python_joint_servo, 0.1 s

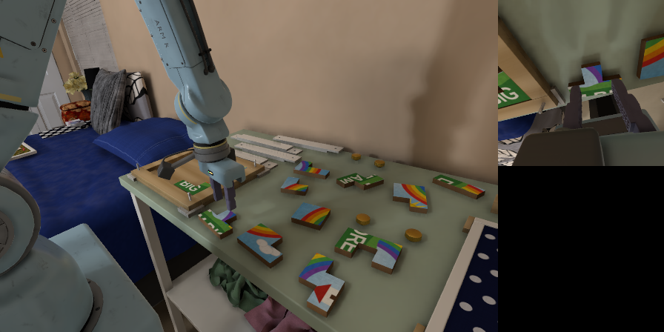R joints -5 27 1 138 -6 17 10, 397 30 52, 0 0 -100, -13 -99 0, 38. Torso joints 472. Base. Camera 119 -381 341, 60 67 -42, 71 -70 -10
arm.servo_j([-0.080, 0.469, 0.012, 2.413, -0.103, 0.295, 0.171])
arm.gripper.move(0.038)
torso.move(0.472)
base.move(0.000, 0.000, 0.000)

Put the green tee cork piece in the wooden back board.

arm.servo_j([-0.082, 0.491, 0.010, 2.416, -0.097, 0.266, 0.179])
